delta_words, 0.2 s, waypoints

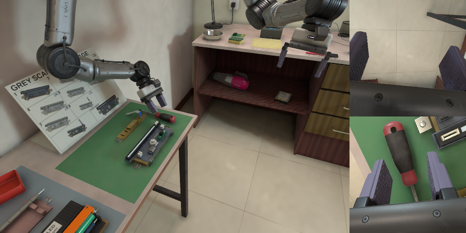R -93 553 819, 45 81 -37, -65 1 -76, 48. L 356 299 624, -24 94 -23, -84 -8 54, 94. Base. Camera 621, -2 60 80, 100 4 0

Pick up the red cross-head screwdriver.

R left 1 down 9 away 13 tipnear 2 ccw 8 tipright 2 L right 0 B500500500
